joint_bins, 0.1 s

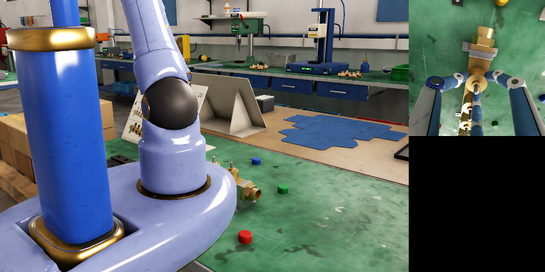R joints -72 37 -32 118 34 35 36, 344 286 98, -1 0 -100, 94 -34 0, 34, tips 0 -26 146, 21 12 146, -21 12 146. Torso joints 588. Base. Camera -403 -548 506, 68 67 -30, 69 -72 -3

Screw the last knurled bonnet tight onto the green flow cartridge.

121 131 119 128 136 131 162 34 128 128 128 128 128 128 128 128 128 128 128 128 128
